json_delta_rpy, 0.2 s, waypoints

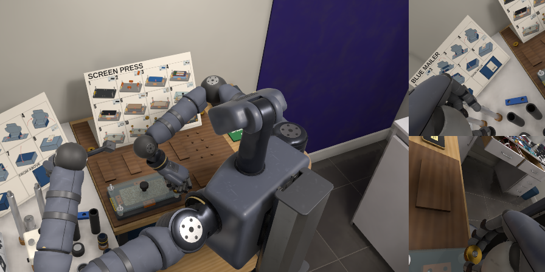R 335 -39 68, 0 -1 -100, -80 -59 0, 21, tips 15 28 125, 24 64 126, 6 65 126, -10 40 64, -21 39 58. L 400 311 321, -1 0 -100, -97 25 0, 14, tips 15 -27 124, 15 -67 125, 6 -43 74, -10 -40 66, -21 -39 60. Base. Camera -383 739 1311, 46 -57 -68, -73 -67 7

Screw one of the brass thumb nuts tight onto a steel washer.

{"right": {"position": {"x": -1.0, "y": 0.2, "z": -0.1}, "rotation": {"roll": 0.5, "pitch": -0.1, "yaw": -21.0}, "grip": 0.07, "thumb": {"thumb_x": 0.8, "thumb_y": 8.2, "thumb_z": -1.8}, "index": {"index_x": -1.2, "index_y": -3.9, "index_z": -1.1}, "middle": {"middle_x": 0.0, "middle_y": -5.5, "middle_z": -2.0}, "ring": {"ring_x": 0.0, "ring_y": 0.0, "ring_z": -2.9}, "little": {"little_x": 1.0, "little_y": 0.0, "little_z": -2.9}}, "left": {"position": {"x": -0.1, "y": -0.5, "z": 0.1}, "thumb": {"thumb_x": 0.2, "thumb_y": 0.1, "thumb_z": 0.0}, "index": {"index_x": -0.2, "index_y": 0.3, "index_z": -0.1}, "middle": {"middle_x": -0.2, "middle_y": 0.0, "middle_z": -0.5}, "little": {"little_x": 0.8, "little_y": -0.2, "little_z": -0.4}}}
